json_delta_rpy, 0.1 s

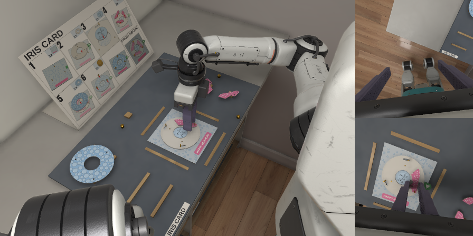R 277 -475 26, 1 5 -100, -31 -95 -5, 25. L 357 18 270, 0 0 -100, 0 -100 0, 128. Base. Camera 292 77 718, 2 -63 -77, -100 -1 -2

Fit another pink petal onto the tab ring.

{"right": {"position": {"x": -0.8, "y": -1.4, "z": 8.5}, "rotation": {"roll": 0.0, "pitch": 0.0, "yaw": 0.5}}}
